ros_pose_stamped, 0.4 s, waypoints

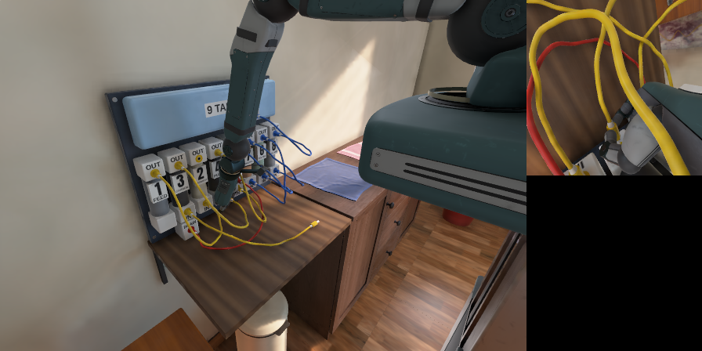R 608 64 100, 51 -51 -70, -5 79 -61, 4, tips 18 33 107, 18 58 109, 7 45 63. Camera 13 476 550, 64 -62 -45, -70 -71 -2
pose: {position: {x: 0.6078, y: 0.0644, z: 0.0998}, orientation: {x: -0.107, y: 0.915, z: -0.306, w: 0.241}}
gripper: {position: 0.0036}
thumb: {thumb_x: 0.0175, thumb_y: 0.0329, thumb_z: 0.1071}
index: {index_x: 0.0182, index_y: 0.0578, index_z: 0.1086}
middle: {middle_x: 0.0066, middle_y: 0.0452, middle_z: 0.0626}

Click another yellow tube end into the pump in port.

pose: {position: {x: 0.6173, y: 0.0670, z: 0.0997}, orientation: {x: -0.110, y: 0.914, z: -0.306, w: 0.242}}
gripper: {position: 0.0000}
thumb: {thumb_x: 0.0182, thumb_y: 0.0478, thumb_z: 0.0982}
index: {index_x: 0.0210, index_y: 0.0435, index_z: 0.0994}
middle: {middle_x: 0.0066, middle_y: 0.0452, middle_z: 0.0625}
